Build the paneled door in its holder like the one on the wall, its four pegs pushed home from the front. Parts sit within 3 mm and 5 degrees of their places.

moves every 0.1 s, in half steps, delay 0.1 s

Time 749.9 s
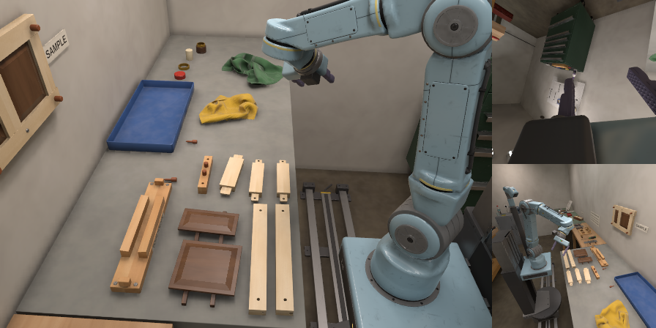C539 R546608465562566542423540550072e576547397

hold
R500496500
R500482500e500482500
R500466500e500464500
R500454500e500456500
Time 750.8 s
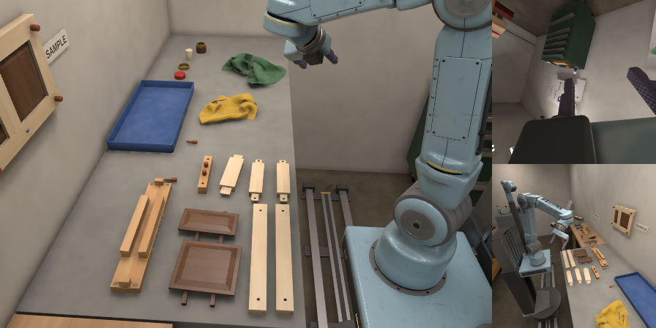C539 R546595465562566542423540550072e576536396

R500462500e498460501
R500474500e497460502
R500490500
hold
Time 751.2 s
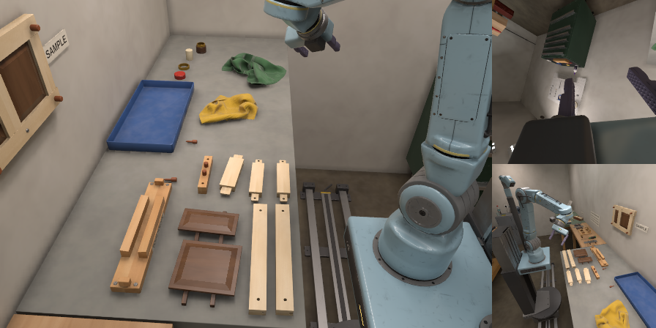C539 R546588465562566542423540550072e576526397

hold
hold
hold
B500499500
B500493500
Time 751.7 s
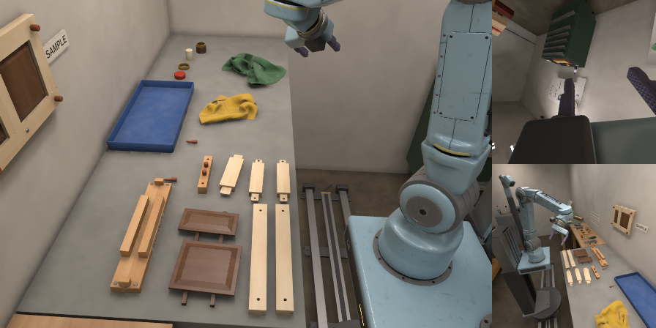C539 R546588465562566542423540550072e576527397

B500483500
B500471500
B500460500
B500450500
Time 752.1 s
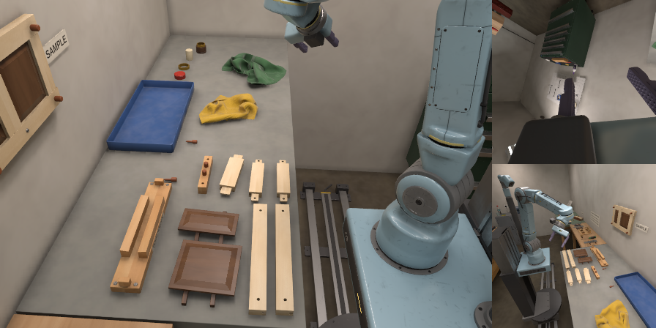C539 R546588476562566543423540550072e576527408

B500444500
B500439500
B500437500
B500437500
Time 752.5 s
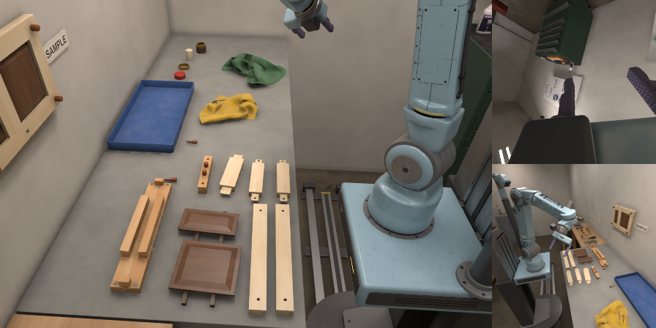C539 R547588499562566542423540550072e577527427

B500440500
B500443500
B500450500
B500459500
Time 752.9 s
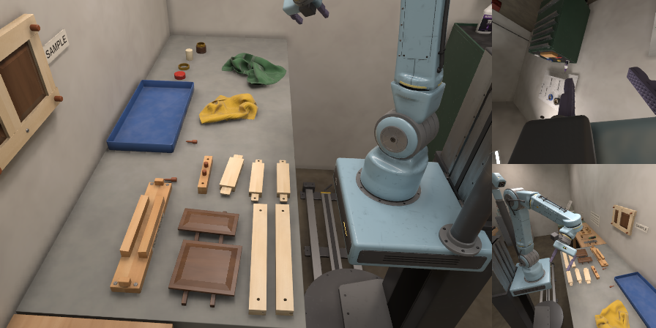C539 R549588528562566542423540550072e579527459

B500469500
B500479500
B500490500
hold
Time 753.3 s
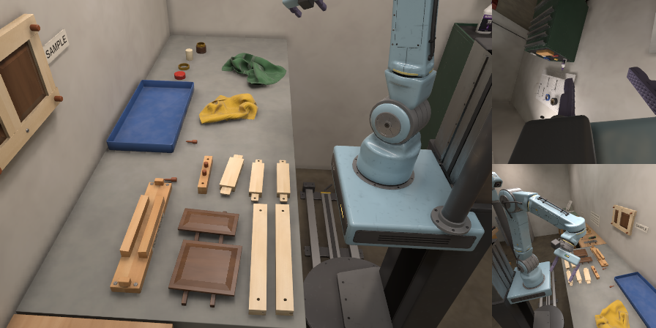C539 R549588538562566542424540550072e579527469

hold
hold
hold
hold
R495510484497500502476
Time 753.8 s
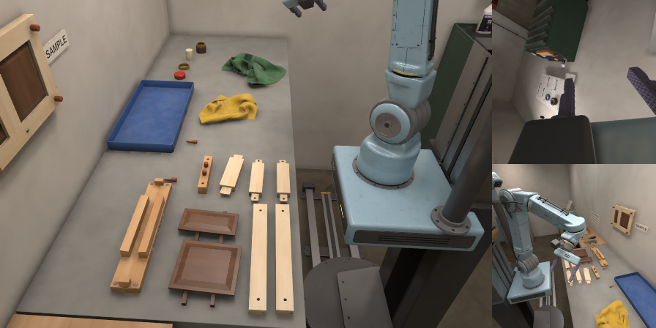C539 R549588537562566542423540550072e579527468

R490522465492498506500
R484534445489496508500
R480546428485496511500
R475554417482498513500
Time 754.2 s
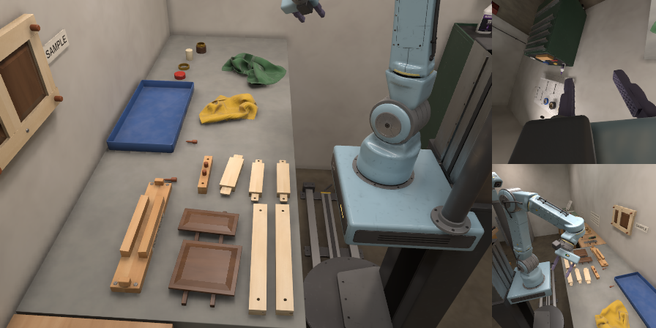C539 R547593530559570540421540547048e580526466

R473556411479498512500
R474558410478496514500
R474558410479496515500
R473556408479496515500
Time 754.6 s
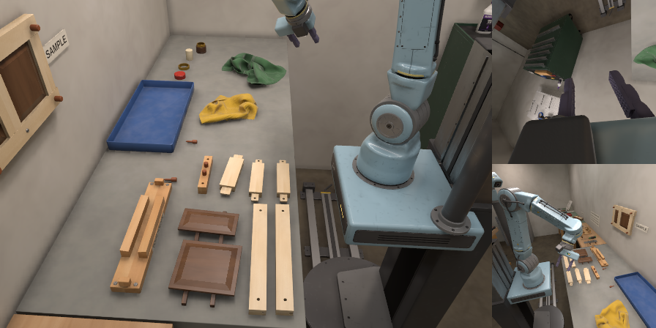C539 R541606509550581529416539538048e582526463

R473556408481496514500
R473558408479496515500
R473556411479498515500
R471556410478498514500
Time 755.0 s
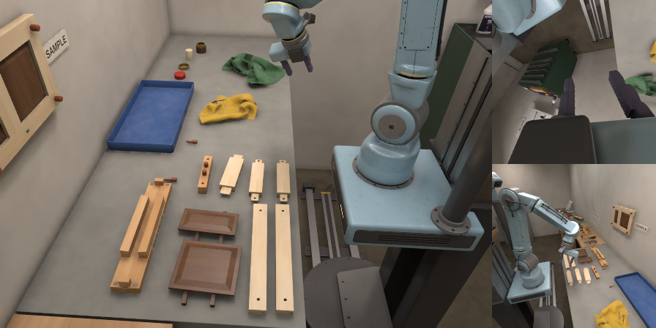C539 R536618489541590517411535530048e580526462

R473556408479496512500
R473558408479496515500
R472558407479496515500
R471556410479496515500
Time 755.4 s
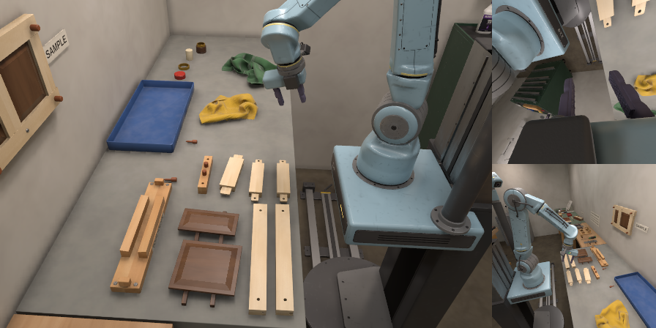C539 R530631469531595504407530523048e574527463

R470556408479496515500
R473554408479496515500
R472556407479496515500
R470556408479496515500e432522515
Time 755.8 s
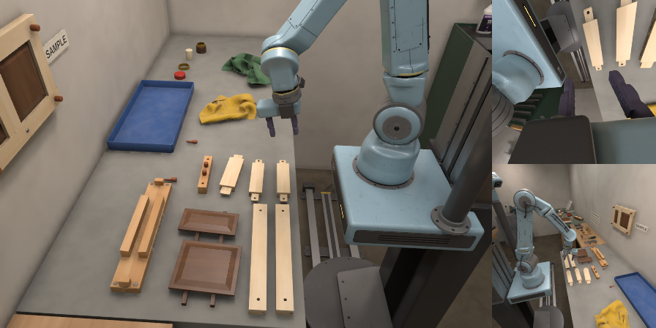C539 R525643448522597491404523516048e563530464

R470554408478496514500
R470554408478496514500
R472554407479496515500
R472554407479496515500
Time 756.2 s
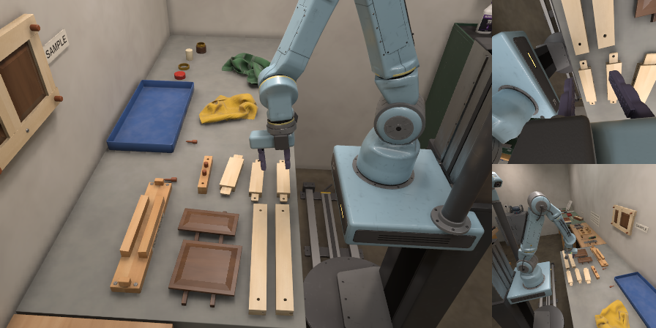C539 R519655428513596476402515510048e546537465

R472554407479496515500
R471552410479496515500
R473548416481496514500
R477544428484498512500
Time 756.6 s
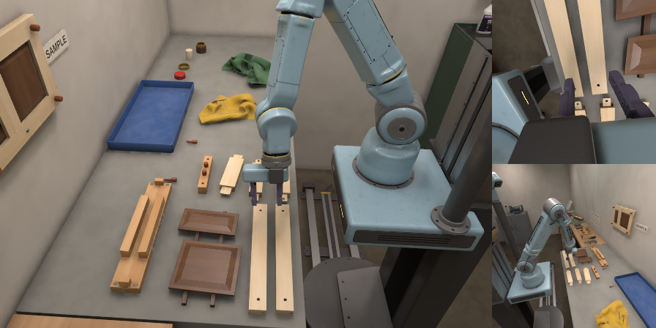C539 R513666408504593462400507506048e528548463

R482538444485498511500
R487532468489498508500
R492526489492498506500
R496516498
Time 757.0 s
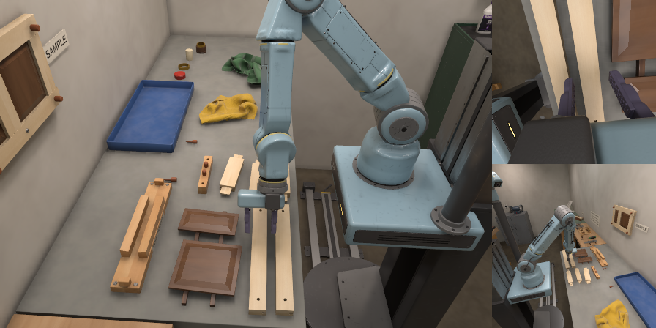C539 R510674398499589454400501504048e518557462

hold
hold
R498514501500502500500
R500530503499502498500
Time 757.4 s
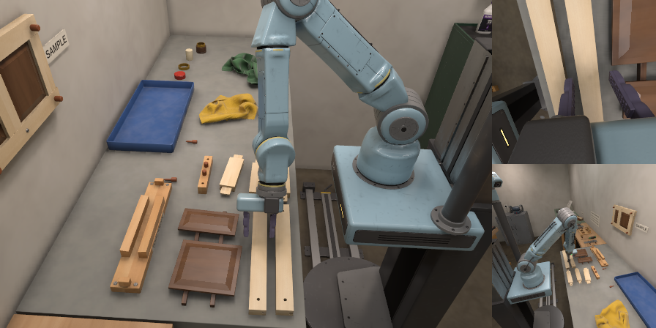C539 R510675398498588453400500504048e516559462

R498536501
R498534501
R497526500
R496514501
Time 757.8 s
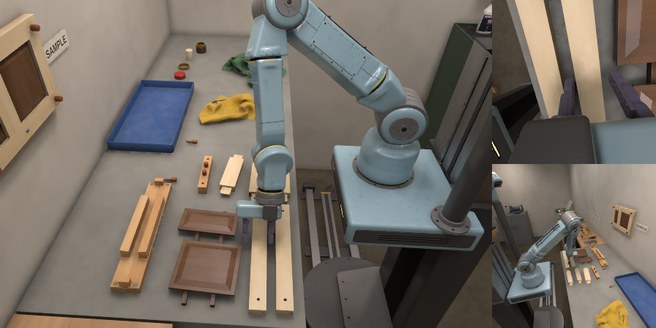C539 R510683399499588453400501504048e511566462

hold
hold
R500500500500500500460
R500500500500500500460
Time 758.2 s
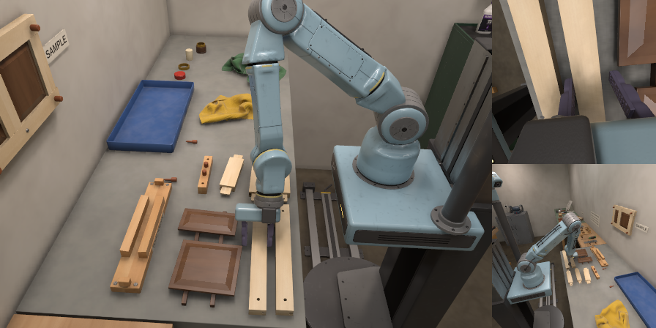C539 R509684399498588453400500504048e510566462

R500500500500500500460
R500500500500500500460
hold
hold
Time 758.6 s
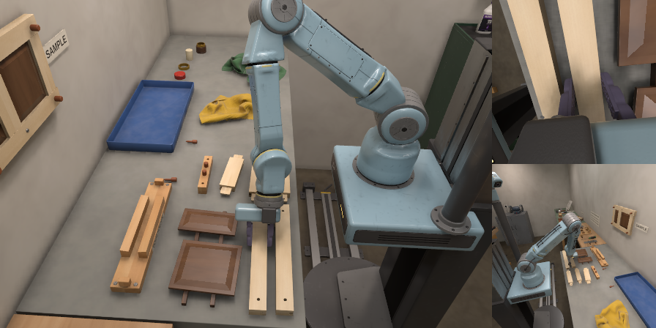C539 R509684399498588453400501504036e510566462

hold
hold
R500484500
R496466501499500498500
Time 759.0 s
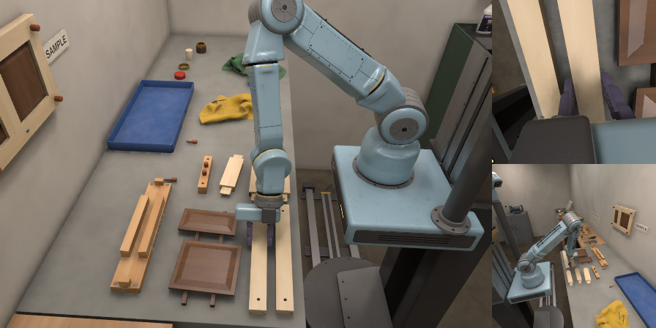C539 R509683399499588453400501504035e511565462

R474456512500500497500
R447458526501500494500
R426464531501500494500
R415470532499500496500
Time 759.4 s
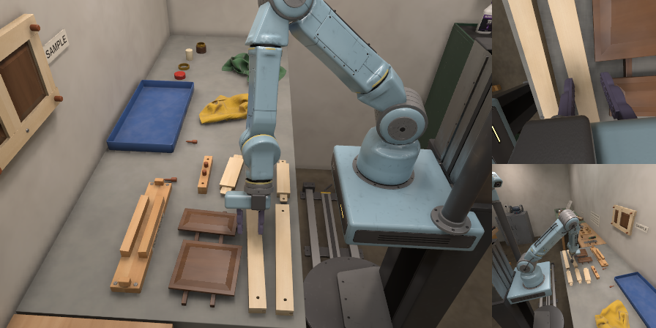C539 R499674403501588453400504504035e516560468

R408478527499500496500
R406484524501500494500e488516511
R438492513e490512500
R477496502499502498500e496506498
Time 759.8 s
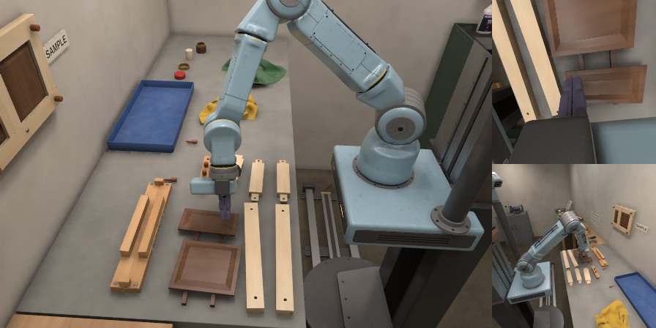C539 R481670408504588453400507504000e515562472

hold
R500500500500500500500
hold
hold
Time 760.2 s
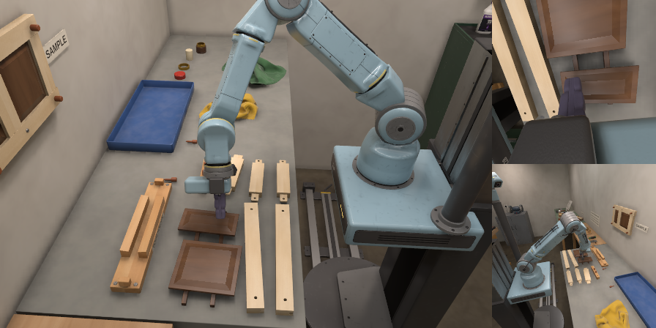C539 R481670408505588453400508504000e515563472

R515500497500498500540
R533502491500498503540
R553502484501496504540
R566504479501494504535
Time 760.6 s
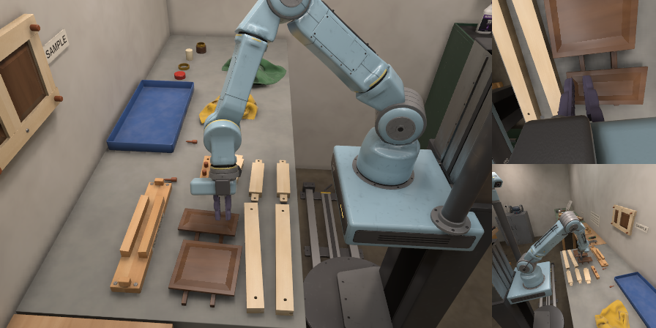C539 R487670406504588453400506503026e516561471

R574504476499494506500
R575504478499494506500
R565506480501496504500
R548510485501496504500
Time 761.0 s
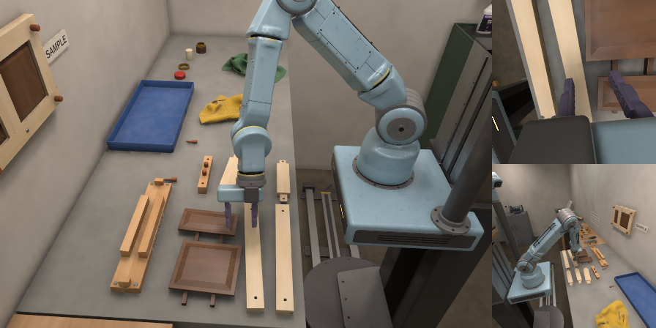C539 R503671401502588453400502499048e518557467

R527518493500496503500
R508520497500498503500
R499514498
R500504500
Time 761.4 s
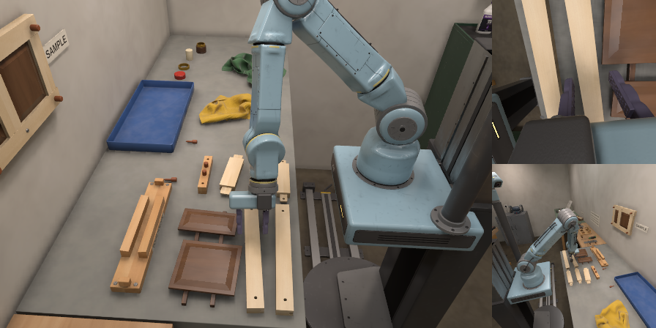C539 R506675400501588453400500497048e517559465

hold
hold
R499516498
R497530500499502498500
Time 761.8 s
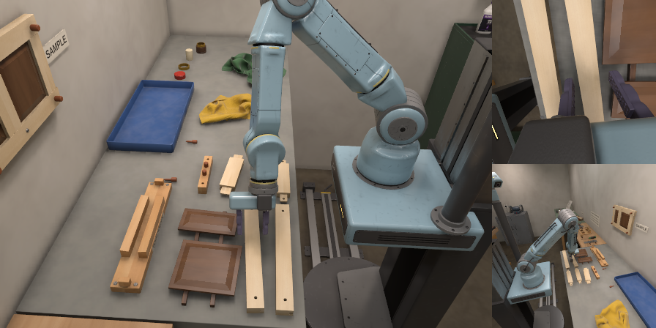C539 R506675400501588453400500497048e517559465

R497538500
R498534501
R497524500
R496514501
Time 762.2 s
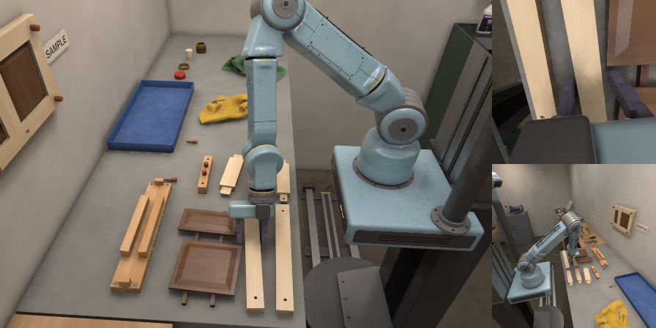C539 R506683400501588453400501498048e511565465

hold
hold
R500500500500500500460
R500500500500500500460
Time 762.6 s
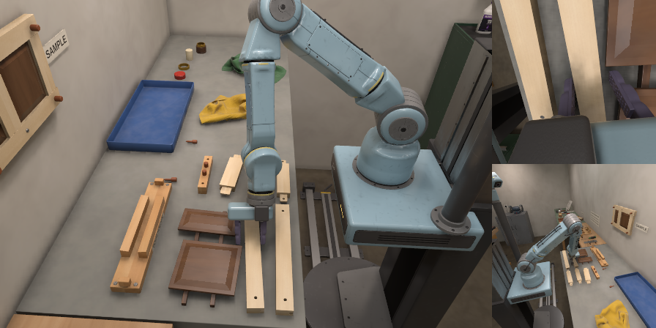C539 R505684400501588453400500498044e510567464

R500500500500500500460
R500500500500500500464
hold
hold
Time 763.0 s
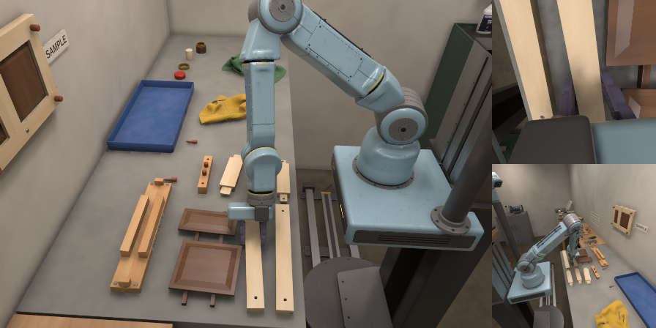C539 R505684400501588453400500498035e510567464

hold
hold
R500480500
R492462503500500497500
R467454516499502496500
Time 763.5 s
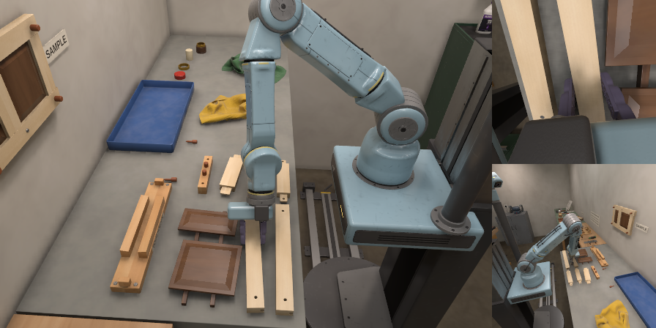C539 R505681400502588453400501498035e513564465

R440454529501502494500
R417460533501502494500
R405468529500504493500
R397478525500504493500e487518512
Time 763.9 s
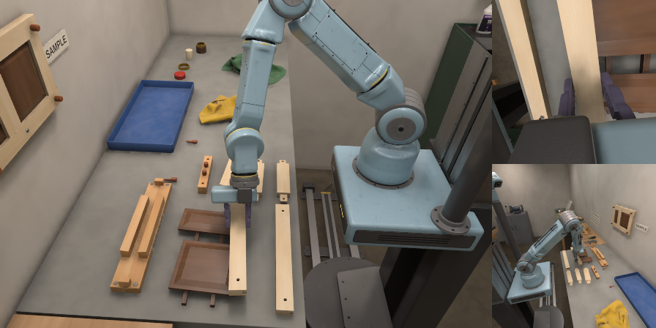C539 R491672406505588453400505499035e515562472

R395484522501504494500e480524500
R393486516499504496500e475532496
R394486518499504496500
R397486518501502494500
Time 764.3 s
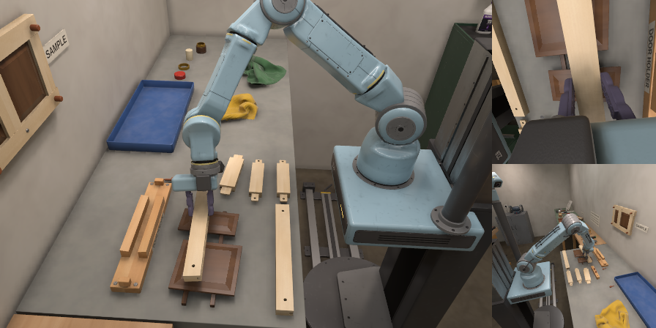C539 R471669410507588453400509502035e512566472

R405486515501502494500
R418490513499504496500
R434496511500504497500
R460508507500502497500
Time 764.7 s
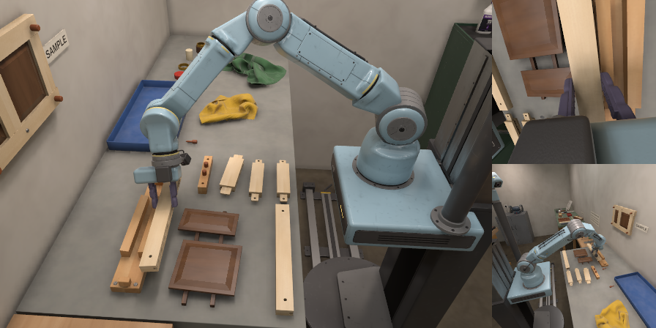C539 R449666414510587453401514504035e504578469

R484518502
R497516500
hold
hold
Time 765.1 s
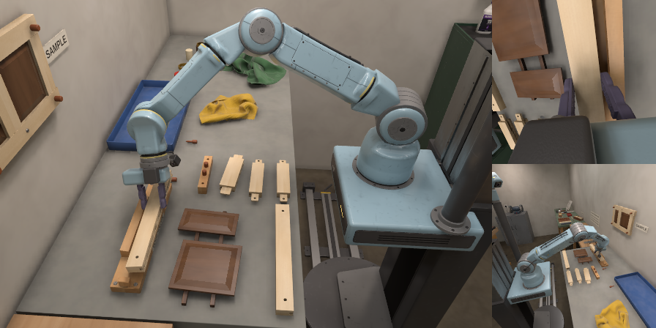C539 R445669414511588453401515505035e502581469

hold
R500508500497502500500
R502516499496502498500
R502516499
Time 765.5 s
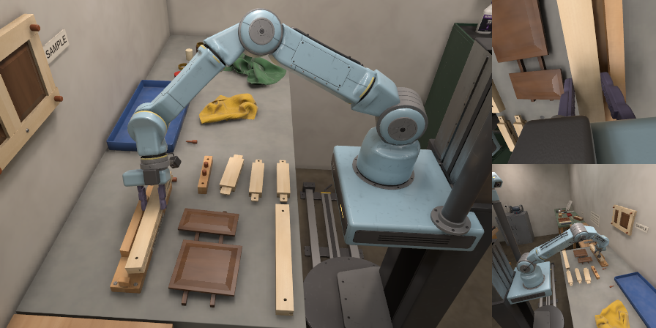C539 R445671414511587452401516505035e501582470

R500512500500500500513
R500506500500500500500
R503504500
hold
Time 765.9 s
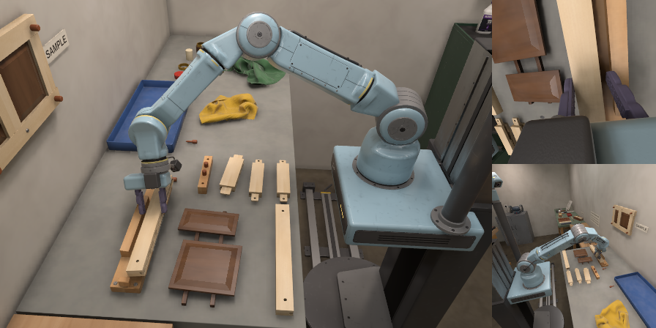C539 R445673414512587451401516505048e501583470

hold
hold
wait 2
R500492500504502509500
R501486502508504521500
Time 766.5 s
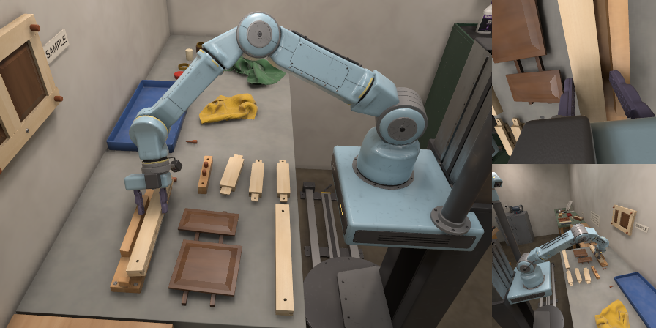C539 R445672414509587452401514506048e502582469

R503476500515506534500
R503472500519508543500
R507474493521510549500
R511480487522510551488
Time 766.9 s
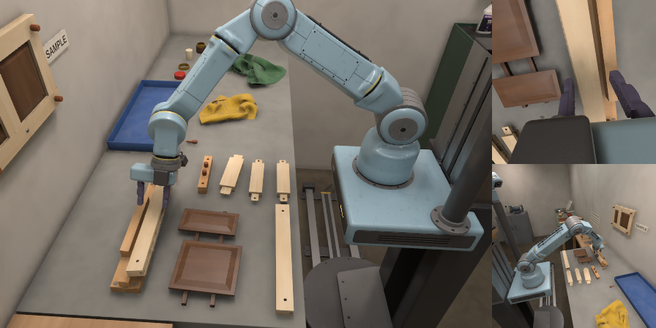C539 R446667414479591464402483512048e511566463

R509490486518508546500
R508498487515508538500
R507504490515508534500
R505508486514506537500
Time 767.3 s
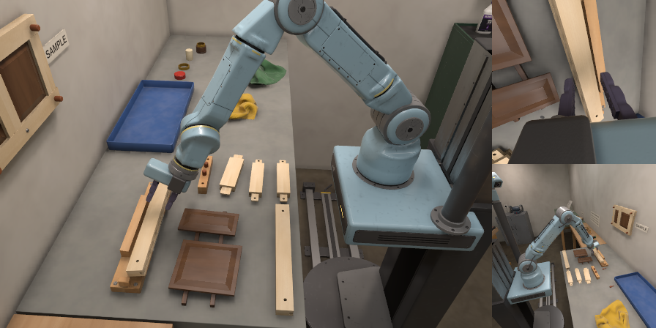C539 R449666411451584478413453514036e520557441

R503516490515506538500e525512385
R503522493518508539500e520526392
R503524493519510543500
R505526489521510549500
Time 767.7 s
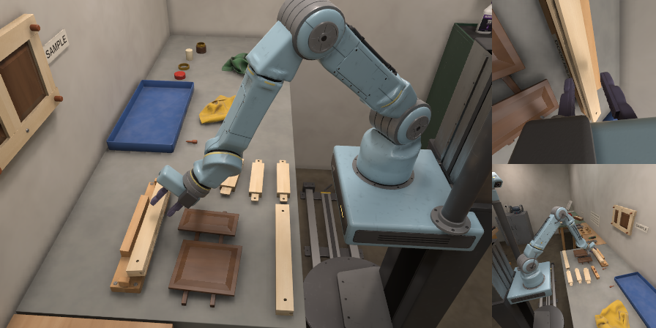C539 R449669410430571489428431511036e524560424

R501522492520508545500
R496518495518508539500
R492512499513506528500
R490510497509504519500
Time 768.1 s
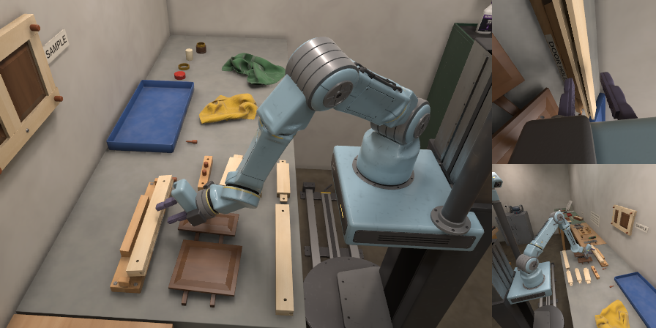C539 R449674408411545502455411503036e527575398

R493506500505502511500
R497504500
hold
hold
